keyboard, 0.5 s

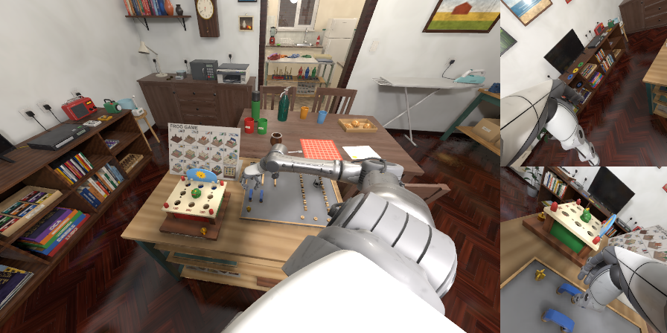R 5 633 545, -1 100 0, -99 -1 12, 28, tips 15 29 134, 25 73 135, 7 72 136, -11 43 72. L -512 226 -141, 0 100 0, 84 -1 -55, 104, tips 9 10 133, 25 -112 135, 6 -113 135, -11 -113 131. Base. Head -42 42. Camera 719, 0 67 74, 100 0 0

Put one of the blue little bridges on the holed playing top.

R> f9 s1 x1
